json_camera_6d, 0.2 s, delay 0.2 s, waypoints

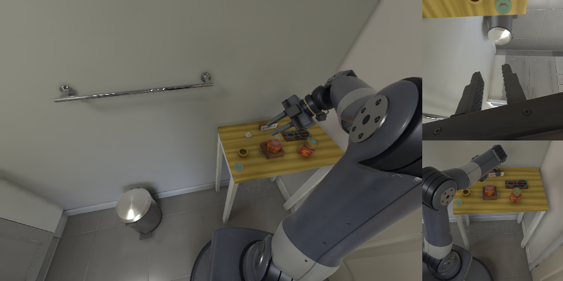R 224 -45 576, -62 46 63, 27 89 -37, 28. Base. Camera 675, 0 -66 -75
{"arm": {"position": [0.224, -0.045, 0.576], "rotation": [0.732, 0.062, 0.678, 0.272, 0.887, -0.374], "gripper": 0.028}, "base": [0.000, 0.000, 0.000]}

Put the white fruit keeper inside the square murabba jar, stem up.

{"arm": {"position": [0.224, -0.057, 0.639], "rotation": [0.697, -0.338, 0.632, 0.589, 0.773, -0.237], "gripper": 0.028}, "base": [0.000, 0.000, 0.000]}
